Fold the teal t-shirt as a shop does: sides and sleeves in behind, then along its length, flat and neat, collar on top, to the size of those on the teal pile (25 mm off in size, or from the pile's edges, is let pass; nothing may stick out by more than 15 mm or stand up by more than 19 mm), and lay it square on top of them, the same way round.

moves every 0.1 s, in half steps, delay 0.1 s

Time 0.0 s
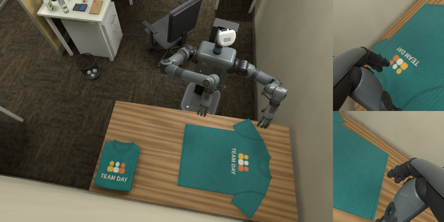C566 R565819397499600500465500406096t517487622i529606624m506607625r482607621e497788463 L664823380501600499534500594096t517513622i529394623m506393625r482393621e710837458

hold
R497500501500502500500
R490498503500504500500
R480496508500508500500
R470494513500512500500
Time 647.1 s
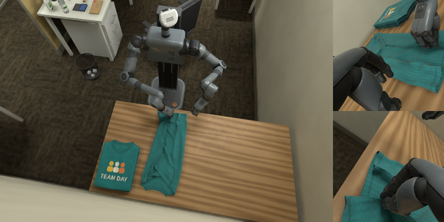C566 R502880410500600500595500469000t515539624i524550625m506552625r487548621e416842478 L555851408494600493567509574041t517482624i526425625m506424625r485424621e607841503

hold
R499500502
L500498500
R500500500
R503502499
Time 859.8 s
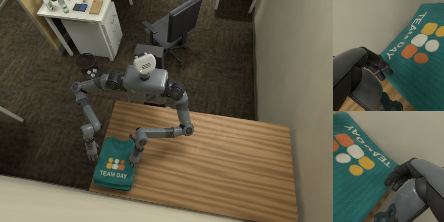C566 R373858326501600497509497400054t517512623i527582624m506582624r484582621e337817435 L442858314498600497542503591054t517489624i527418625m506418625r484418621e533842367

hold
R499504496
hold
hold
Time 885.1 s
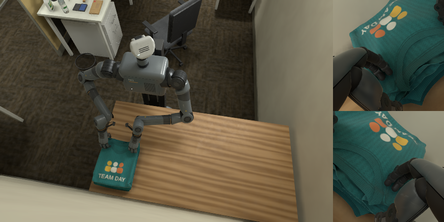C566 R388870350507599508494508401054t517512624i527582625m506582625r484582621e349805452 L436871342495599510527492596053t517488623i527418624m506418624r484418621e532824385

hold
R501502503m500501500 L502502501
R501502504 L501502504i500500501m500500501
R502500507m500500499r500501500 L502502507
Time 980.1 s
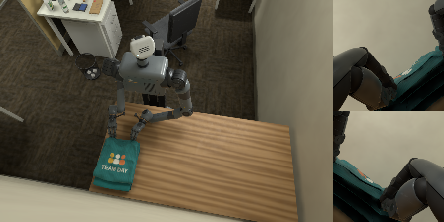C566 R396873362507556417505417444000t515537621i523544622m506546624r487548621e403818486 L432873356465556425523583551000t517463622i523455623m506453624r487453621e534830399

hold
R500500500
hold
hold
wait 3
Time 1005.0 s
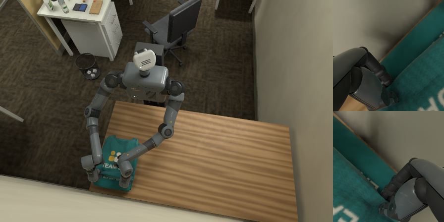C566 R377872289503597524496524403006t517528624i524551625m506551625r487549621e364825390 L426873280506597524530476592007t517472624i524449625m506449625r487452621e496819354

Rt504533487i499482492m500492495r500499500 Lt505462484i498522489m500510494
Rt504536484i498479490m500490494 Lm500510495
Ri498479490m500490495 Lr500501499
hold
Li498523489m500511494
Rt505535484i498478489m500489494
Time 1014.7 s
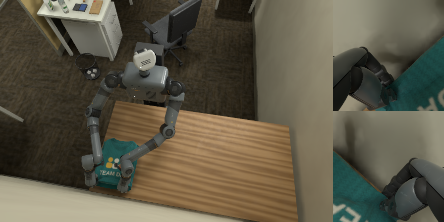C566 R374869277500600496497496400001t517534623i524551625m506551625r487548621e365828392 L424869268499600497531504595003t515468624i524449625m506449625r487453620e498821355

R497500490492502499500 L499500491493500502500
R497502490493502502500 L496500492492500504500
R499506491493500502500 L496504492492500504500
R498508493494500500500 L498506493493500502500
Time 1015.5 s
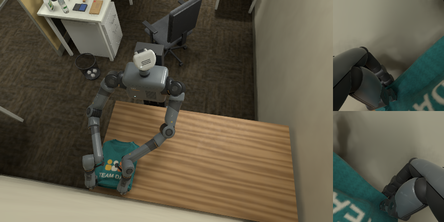C566 R373870274500599488496488401001t517534623i524551625m506551625r487548621e365829393 L423870265496599488531512594002t515468624i524449625m506449625r487453620e498822356

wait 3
Rt504533485m500489494 L501500498t506465485m500511494r500503498
R500500500t503524491i499487494m500496497r500506501 L501498498t504475491i499512495m500504497r500497500
R500496500t501504498i501505500m500510500r499516501 L499494497t502494498i501495499m500491499r499490500
R499492497t500490500i501512499m500513499r498519500 L499492497500498500500t501508500i502483500m500487499r498481501
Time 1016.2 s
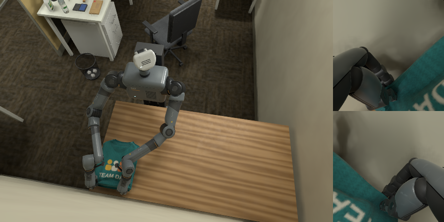C566 R374870274500599488496488401001t517534623i524552625m506551625r487549621e365829393 L423870265496599488531512594003t515468624i524449625m506448625r487452620e498822356

R499486497t500487501i502517500m500517500r499513499 L501488498t501511500i502483500m500483500r498483500
R500484500t500486501i502517499m500513500r499509499 L500484500t501512500i502484498m500486500r499491500
R502482501t500494500i501509499m500507500 L499480502t501506500i501493499m500493500r499494500
R501480503500498500500t500499500i500502500m500501500 L499480504t500501500i500499500m500499500
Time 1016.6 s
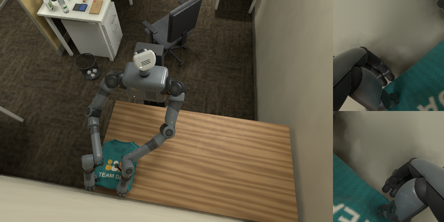C566 R373868273500599488496488401029t517524624i526569625m506569625r486568621e365829393 L423868264496599489530512595030t517476623i526430625m506430624r486433621e499821355

R501480503 L501482503
R501482503 L501482503
R501484504i500499500 L501482504
R502484505 L502484505
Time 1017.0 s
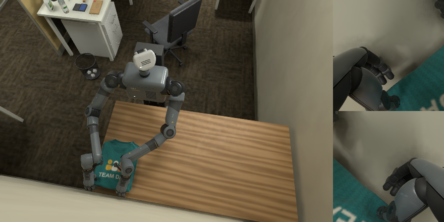C566 R374864274500599488497488401032t517523624i526571625m506571625r485571621e364828393 L423864265496599488530512595032t517478623i526429625m506429624r485430621e500821354

R502484507502500501500 L502484507503500499500
R500484506504500499500 L502484507
R502484507504500499500 L501482509504500499500
R502484507504500499500 L503486510505500498500
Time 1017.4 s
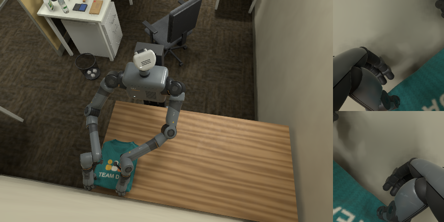C566 R374861275500599489497489401032t517523624i526571625m506570625r485571621e363827393 L423860266496599489530511595032t517478623i526429625m506429624r485429621e501820354

R501488509504500499500 L502486507
R500490506 L502490507503500499500
R501494504502500501500 L501494504e505492493
R501496503502500501500 L501496503503500499500
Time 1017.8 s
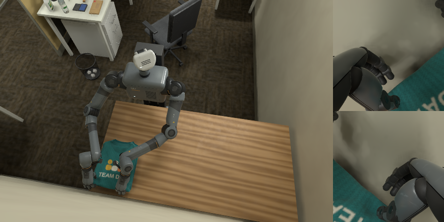C566 R374858277500600492497492400032t517523624i526571625m506570625r485571621e362826393 L424858268498600492530508595032t517478623i526429625m506429624r485429621e502820353

hold
hold
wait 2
R499498502
R499490502e496488501 L500492500e500494500
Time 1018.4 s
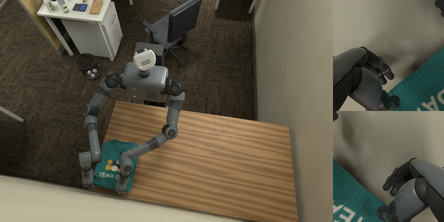C566 R374857277500600492497492400032t517523624i526571625m506570625r485571621e362826393 L424857269498600493530507595032t517478623i526429625m506429624r485429621e502819353

R500476500e498474499 L500476500e500478500
R500460500e501462498 L499460502e500464500
R502450501e501456498 L501450503e500458500
R502448501e499454497 L502448501e501456498
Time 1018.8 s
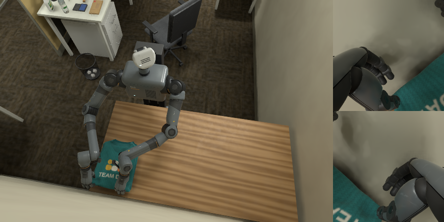C566 R374851277500600492497492400032t517523624i526571625m506570625r485571621e361821393 L424851269498600493530507595032t517478623i526429625m506429624r485429621e502814353

R500456500e498458499 L500456500e501458498
R500464500e500462500 L500462500e500462500
R500462500e500462500 L500462500e500462500
R500462500e502462501 L500464500e500462500
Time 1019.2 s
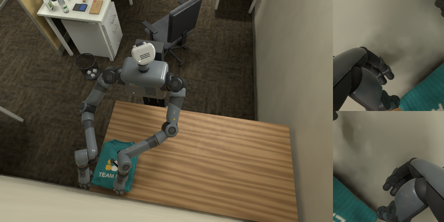C566 R374841277500600493497492400032t517523624i526571625m506570625r485571621e361812393 L424841269498600493530507595032t517478623i526429625m506429624r485429621e502805352

R499462502e500462500 L500462500e500460500
R502464501e500460500 L499462502e500460500
R500472500e502462501 L500470500e499464502
R500486500e502478501 L500486500e499478502
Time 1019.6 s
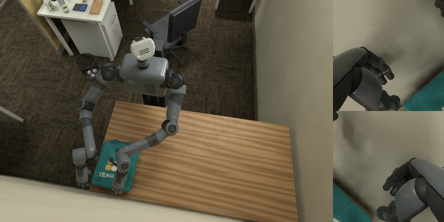C566 R374833277500600492497492400032t517523624i526571625m506570625r485571621e361803393 L424833269498600493530507595032t517478623i526429625m506429624r485429621e502796352

L500498500
hold
hold
hold
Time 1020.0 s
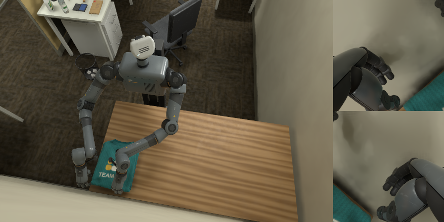C566 R374833277500600493497493400032t517523624i526571625m506570625r485571621e361801393 L424832269498600493530507595032t517478623i526429625m506429624r485429621e502794353

R501496509t500498500i500502500m500502500r500502500 L504496508t500502500i500498500m500498500r500497500
R500494519502500501500t500493500i501507500m500508500r499508500 L507494517502502501500t500508500i501492500m500492500r499492500
R501492534504498499500t500487500i501512500m500513500r499513500 L514494533t500513500i501487500m500487500r499488500
R502488549504498499500t500487500i501513500m500513500r499513500 L519490547504502499500t500513500i501488500m500487500r499488500
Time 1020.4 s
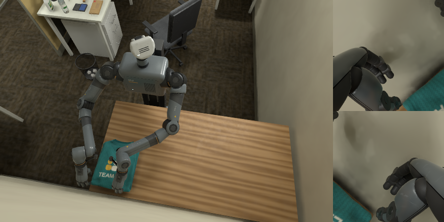C566 R374832280499600493497493400041t517519624i526575625m506576625r485576621e360801394 L425832271498600494531506595042t517482623i526424625m506424625r485424621e504795353

R503488565506496500500 L523488561505504498500m500492500
R501486575507496498500 L525486573507506498500
R501486581507496498500 L528486578507506498500
R503486582506496500500 L530486578507504498500i500499500
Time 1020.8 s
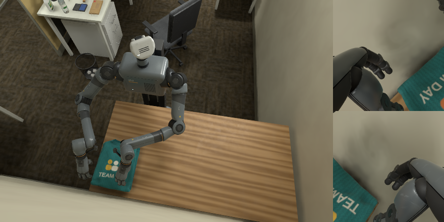C566 R374829294500600497500497400062t517508624i527586625m506586625r484586621e355802404 L430829285498600498534503594062t517493623i527415625m506414625r484414621e513800355

R503488582506496500500 L528488578505504498500
R503490582506494500500 L528490578505506498500e543516517
R503490582506494500500 L528490578505506498500
R503490582506496500500 L527488580505506498500
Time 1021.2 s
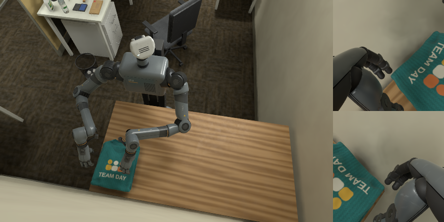C566 R375827312500600501503501400062t517508624i527586625m506586625r484586621e349803417 L436827302500600500537500593063t516493623i527414625m506414625r484414621e523806360

R503490582506496500500 L527490580505504498500
R502490579504494499500 L526490575505504498500
R503492569504494499500 L523492567505504498500
R503494558 L519494555
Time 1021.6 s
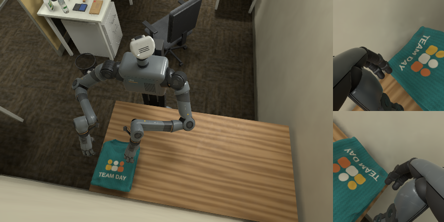C566 R376825330500600504507504400062t517508624i527586625m506586625r484586621e345801432 L442825319501600503541497591063t516493623i527414625m506414625r484414621e531810365

R501498539503498499500 L512496538503504499500
R500500523 L507498522
L503500510
hold
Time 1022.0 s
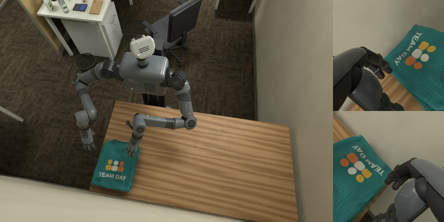C566 R376824337500600505508505400062t517508624i527586625m506586625r484586621e344800440 L444824326502600504542495590063t516493623i527414625m506414625r484414621e534811368

hold
hold
R499504502t500503500i500498500m500497500r500497500 L500504500500498500500t500496500i500502500m500503500r500503500
R497510501500502500500t500508500i499493500m500492500r501491500 L502510501t500491500i499508500m500508500r501508500
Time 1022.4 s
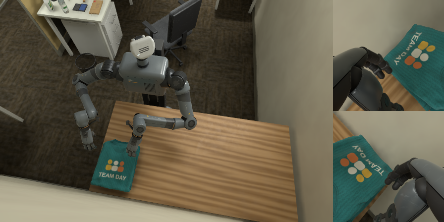C566 R376824337500600505508505400062t517508624i527586625m506586625r484586621e344800440 L444824326502600505542495591063t516493623i527414625m506414625r484414621e534811368

R497520503500506500500t500512500i499489500m500488500r501488500 L504520501500494500500t500487500i499511500m500512500r501512500
R495528502499508502500t500511500i499489500m500488500r501488500 L506528500498492499500t500488500i499511500m500512500r501512500
R494538504497510501500t500510500i499488500m500488500r501488500 L508538501497490501500t500490500i499512500m500512500r501512500
R492546506497512501500t500509500i499494500m500495500r500495500 L510546501497486501500t500491500i499506500m500505500r500505500e513510517
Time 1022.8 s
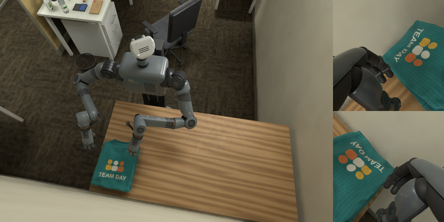C566 R375829338500600505504505400038t517520624i526574625m506573625r485573621e345801442 L445829326502600504538496592037t517480624i526426625m506427625r485428621e534813370

R492550506497514501500t500503500i499494500m500495500r500496500 L510550501497486501500t500498500i499506500m500505500r500504500
R491554507497516501500t500504500r500498500 L510552501498486499500t500497500
R492552506498516499500t500505499i500495499m500497499 L510552501498484499500i500504499
R491554507498514499500t500502500i500499500m500499500 L508552503497484501500t501490498i499506498m500503499
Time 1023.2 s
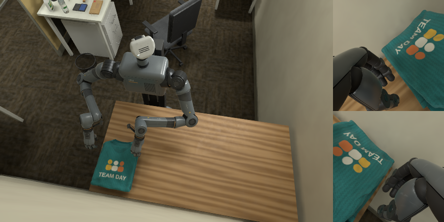C566 R373840339500600503493503400024t517526624i525567625m506566625r486567621e348805447 L447840327501600503527497596024t517474624i525434625m506433625r486433621e537816374

R491552507497514501500 L508552503499484502500t500499500i500501500m500501500
R491552507497516501500i500501500 L508552501500484500500i500498500
R491552507497518501500 L508552501498482499500i500497501
R489552507499520502500 L510552501497482501500
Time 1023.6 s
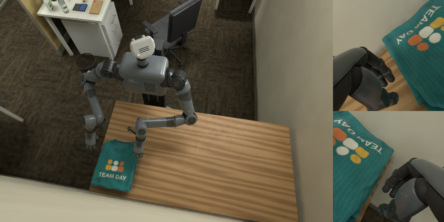C566 R371852340500600501481501402023t517527624i525566625m506566625r486566621e353810451 L449852327500600502515498599020t517472623i525435624m506435625r486433621e537819379

R491554507499518502500 L508552503497482501500e498510516
R494552506498514499500 L506552502498484499500
R496552505498512499500 L504550501500488500500
R497550503500510500500 L504550501500492500500
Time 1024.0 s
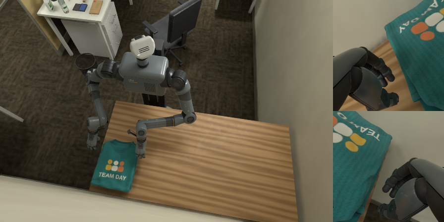C566 R369863342500600501469501405023t517527624i525566625m506566625r486566621e358815453 L451863327500600500503500600022t516472624i525434625m506434625r486433621e536822383

R497542501500506500500 L503542499500494500500
R499532502499504502500 L500532500500496500500
R499522502 L500522500
R500514500 L500514500
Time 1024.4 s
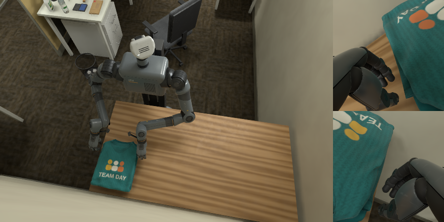C566 R369872342499600501465500406023t517527624i525566625m506566625r486566621e362818454 L451872327500600501499499600022t516472624i525434625m506434625r486433621e535824385

L500506500500498500500
R500502500
hold
hold
hold
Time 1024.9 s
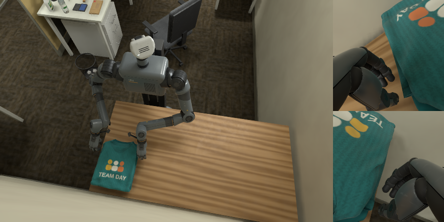C566 R369873342499600500465500406023t517527624i525566625m506566625r486566621e363819454 L451873327500600500498500600022t516472624i525434625m506434625r486433621e534824386

hold
R499498502
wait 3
R502500501
L499500502
R504500499501502498500 L497500501
R507500498 L495500502
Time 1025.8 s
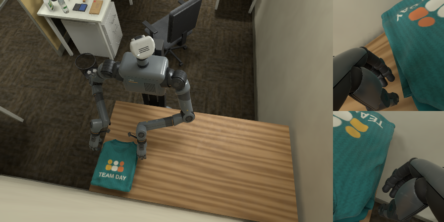C566 R369873342499600500465500406023t517527624i525566625m506566625r486566621e363819454 L451873327500600500498500600022t516472624i525434625m506434625r486433621e534824386

R507500498 L493500502
R507500498 L491500501
R510500497 L491500501
R510502497500502500500 L491500501
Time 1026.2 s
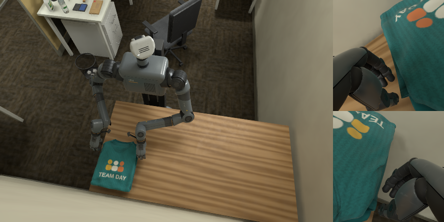C566 R370873342500600501464501407023t517527624i525566625m506566625r486566621e364819453 L450873327500600501498500600022t516472624i525434625m506434625r486433621e533824386

R509502499 L491500501497498501500
R509500499 L491500501
R507500498 L493500502
R507500498 L491500501
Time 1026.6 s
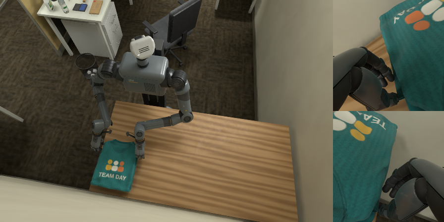C566 R372873342500600501463501407023t517527624i525566625m506566625r486566621e365820453 L448873327500600500497500600022t516472624i525434625m506434625r486433621e531825386

R507500498498502499500 L493500502
L496500501
hold
R502500501
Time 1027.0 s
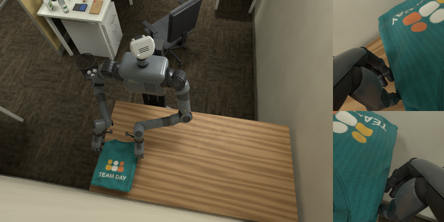C566 R373873341500600500462500407023t517527624i525566625m506566625r486566621e366821453 L446873328500600499497501600022t516472624i525434625m506434625r486433621e530825386

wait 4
L499498502
R503500499502498501500 L497498501
L497500501501498498500
R500502500 L498500499
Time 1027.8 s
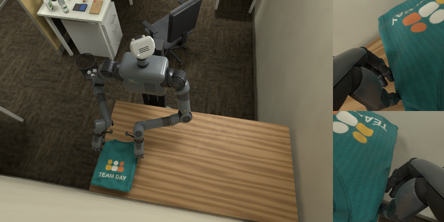C566 R374873341500600500463500407023t517527624i525566625m506566625r486566621e366821452 L446873328500600499497501600022t516472624i525434625m506434625r486433621e530825386

R496502501e493494502 L503498499
R493500502e491494501 L507498498
R490498503 L511500500e514496496
R489498502 L513500498
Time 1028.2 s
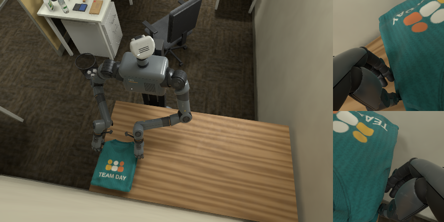C566 R373873341500600501463501407023t517527624i525566625m506566625r486566621e364820452 L446873328501600500496500600022t516472624i525434625m506434625r486433621e530825386

R489498502 L512498496
R489498502 L511500498
R491498501 L511500500502502501500
R491498501500498500500 L509498499
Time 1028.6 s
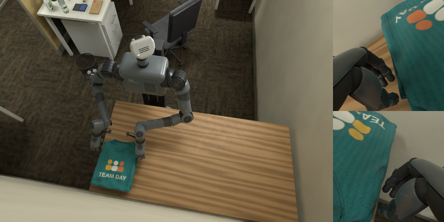C566 R371873342500600501463501407023t517527624i525566625m506566625r486566621e363819453 L449873327501600500496500600022t516472624i525434625m506434625r486433621e532824385

R491498501 L509498499
R493498502 L506498500500502500500
R496498501500498500500 L504498501
L504498501
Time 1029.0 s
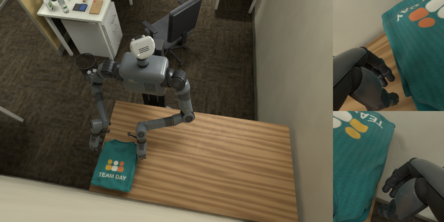C566 R369873342500600501464501407023t517527624i525566625m506566625r486566621e362818453 L451872327500600500497500600022t516472624i525434625m506434625r486433621e534824386

R498500499
hold
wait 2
L500500500
L500500500499500502500
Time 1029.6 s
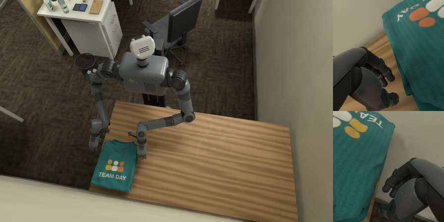C566 R368873342500600501465501406023t517527624i525566625m506566625r486566621e362818453 L451872327500600500498500600022t516472624i525434625m506434625r486433621e535824386

L500502500499500504500
L502502501500500506500
L500502500499498508500
L500502500499498510500
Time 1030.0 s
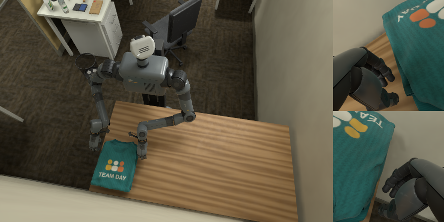C566 R368873342500600501465501406023t517527624i525566625m506566625r486566621e362818453 L451873327497600500498500600022t516472624i525434625m506434625r486433621e536824386

L500502500500498513500
L498502499500500513500
L496502501499500510500
L496502501499498510500
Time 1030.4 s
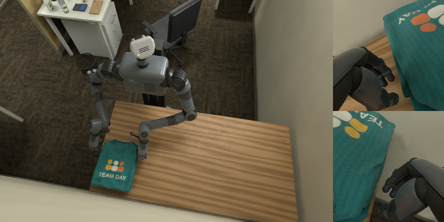C566 R369873342500600501465501406023t517527624i525566625m506566625r486566621e362818453 L451873327488599499497500600022t516472624i525434625m506434625r486433621e538824389

L496502501500500511500
L493502502501500509500
L491500501499500508500
L489500502499500508500
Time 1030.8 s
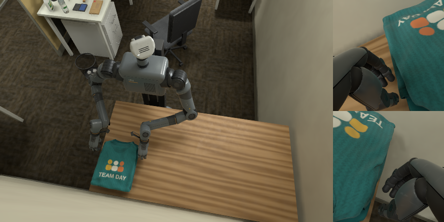C566 R369873342500600501465501406023t517527624i525566625m506566625r486566621e362818453 L449873327481598499496500600022t516472624i525434625m506434625r486433621e539825391

L489502502
L489500502499500504500
L489500500499500504500
L489500500
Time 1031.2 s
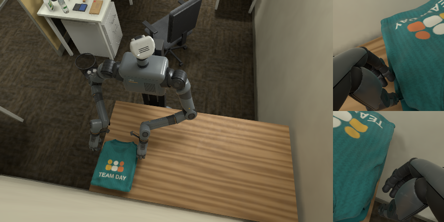C566 R368873342500600501465501406023t517527624i525566625m506566625r486566621e362818453 L446874328478597498496501600022t516472624i525434625m506434625r486433621e538825391

L491498501501500503500
L493500502
L496500501499500502500
hold
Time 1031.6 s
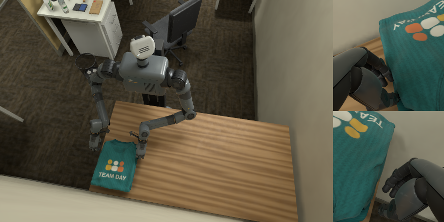C566 R369873342500600501465501406023t517527624i525566625m506566625r486566621e362818453 L444874328476597499496500600022t516472624i525434625m506434625r486433621e537826392

hold
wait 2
L504500501e505496493
L506500500501500496500
L511500498502500494500
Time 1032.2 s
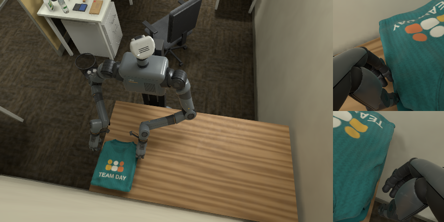C566 R368873342500600501465501406023t517527624i525566625m506566625r486566621e362818453 L445874328476597498496501600022t516472624i525434625m506434625r486433621e538826391

L516498497501500490500
L518498498500500487500
L513498498500500487500
L511500498500500487500
